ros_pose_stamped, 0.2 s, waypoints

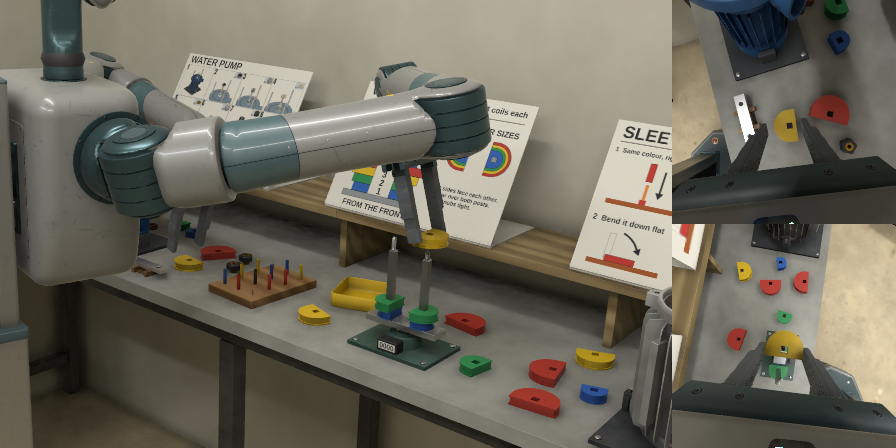R 592 -268 229, 8 -29 -96, -96 -27 0, 67. L 444 334 59, -4 29 -96, 99 11 0, 60. Base. Camera -483 -1404 707, 58 76 -29, 80 -60 5
right_pose: {position: {x: 0.5921, y: -0.2679, z: 0.2286}, orientation: {x: 0.787, y: -0.598, z: 0.119, w: 0.091}}
right_gripper: {position: 0.0672}
left_pose: {position: {x: 0.4443, y: 0.3341, z: 0.0592}, orientation: {x: -0.659, y: -0.738, z: -0.098, w: 0.112}}
left_gripper: {position: 0.0605}
base: {forward: 0.0000, left: 0.0000, turn_left: 0.000}

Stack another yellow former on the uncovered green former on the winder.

right_pose: {position: {x: 0.5932, y: -0.2676, z: 0.2177}, orientation: {x: 0.786, y: -0.600, z: 0.119, w: 0.091}}
right_gripper: {position: 0.0572}
left_pose: {position: {x: 0.4452, y: 0.3349, z: 0.0301}, orientation: {x: -0.659, y: -0.738, z: -0.098, w: 0.112}}
base: {forward: 0.0001, left: 0.0001, turn_left: 0.000}
